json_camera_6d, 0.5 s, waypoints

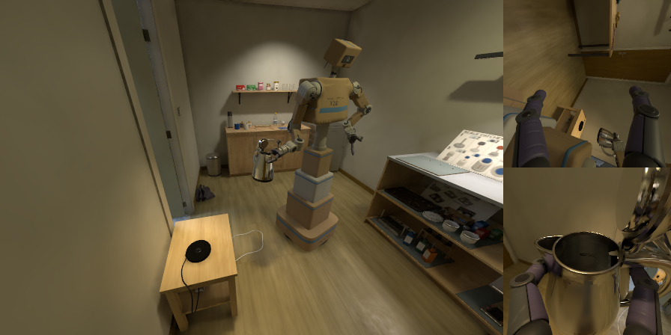R 77 -57 1072, -84 36 -41, -53 -38 76, 107, tips 0 -61 147, 0 63 147. L 883 -170 1412, -13 74 -66, -5 -67 -74, 126, tips 0 75 146, 0 -74 147. Base. Camera 615, 0 -90 -44
{"right": {"position": [0.077, -0.057, 1.072], "rotation": [-0.123, -0.852, -0.508, -0.532, -0.376, 0.759], "gripper": 0.107, "thumb": [0.000, -0.061, 0.147], "index": [0.000, 0.063, 0.147]}, "left": {"position": [0.883, -0.170, 1.412], "rotation": [0.991, 0.059, -0.123, -0.052, -0.668, -0.743], "gripper": 0.126, "thumb": [0.000, 0.075, 0.146], "index": [0.000, -0.074, 0.147]}, "base": [0.000, 0.000, 0.000]}

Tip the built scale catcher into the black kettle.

{"right": {"position": [0.078, -0.060, 1.072], "rotation": [-0.120, -0.852, -0.509, -0.531, -0.378, 0.758], "gripper": 0.092, "thumb": [0.000, -0.027, 0.147], "index": [0.000, 0.018, 0.149]}, "left": {"position": [0.883, -0.171, 1.413], "rotation": [0.991, 0.059, -0.123, -0.053, -0.669, -0.742], "gripper": 0.126, "thumb": [0.000, 0.075, 0.146], "index": [0.000, -0.074, 0.147]}, "base": [-0.114, -0.017, -0.246]}
